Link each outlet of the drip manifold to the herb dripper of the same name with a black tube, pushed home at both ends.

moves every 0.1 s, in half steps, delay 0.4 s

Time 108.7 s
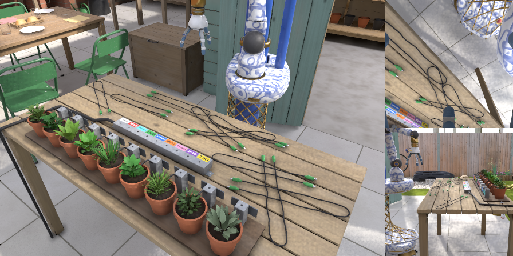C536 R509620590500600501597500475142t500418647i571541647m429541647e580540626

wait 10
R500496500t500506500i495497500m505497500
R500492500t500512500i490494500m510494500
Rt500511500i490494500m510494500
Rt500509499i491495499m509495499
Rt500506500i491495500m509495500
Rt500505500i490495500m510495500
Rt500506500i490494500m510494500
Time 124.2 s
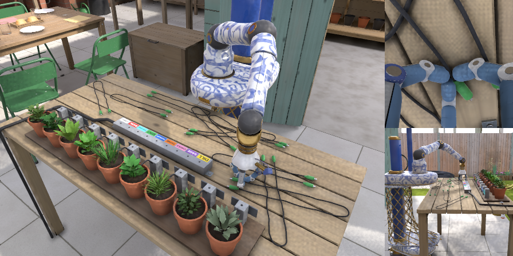C536 R542683425500600500401500486005t500493633i511507632m490505632e560576492

Rt500503497i494495496m506496497
R497502500t500505496i492493495m508495495
R498494501
R500484500t500504497i494495496m505498497
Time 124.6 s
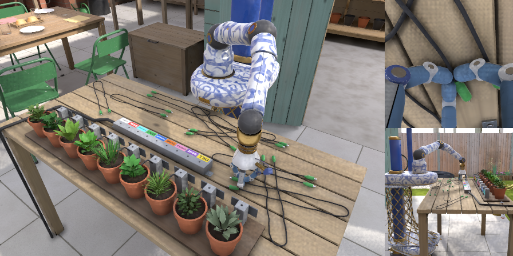C536 R542683425500600500401500486004t500496633i511509633m490506632e560576492

R502472499t500503498i496496497m503499498
R504462499t500502499i497497498m502499499e509484509
R507456500
R508458497
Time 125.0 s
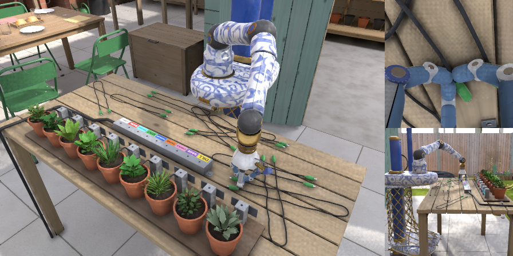C536 R542682425500600500401500486001t500496632i510507632m492504632e560575492

R504474499t500503498
R500490500
hold
hold
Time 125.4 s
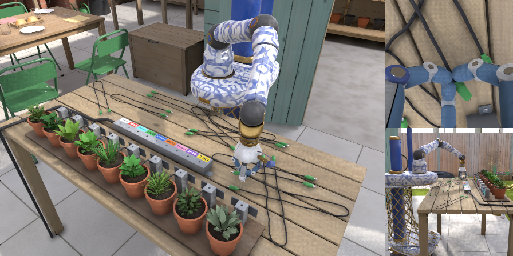C536 R543674424500600499401500486002t500496633i510507633m491504632e561572494

R496484501498504501500
R488464504494512505500
R474450509481532508500
R464446511470550509500m503499498
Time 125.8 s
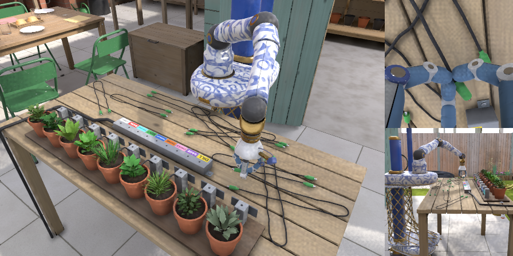C536 R543672424500600500401500486002t500496633i510507633m491504632e562570495

R456448514464560508500i496496497m504498498
R452456515461560508500t500504497i495496496m505498497
R449464515459558505500t500505497i494495496e532466548
R448468513456558500500t500505496i493495495m506497496e523470542
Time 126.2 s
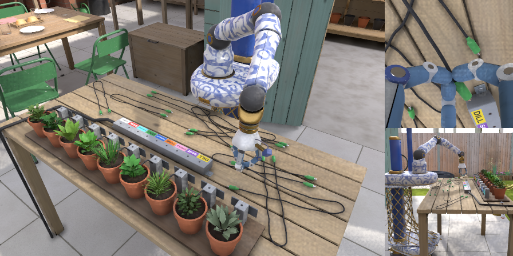C536 R538662425493599487401495509002t500496633i510507633m491504632e565560502

R445474512452558495500t500506496m506497496
R448480513453554492500
R452488512460544492500
R459494512468534493500i493494495e370438500
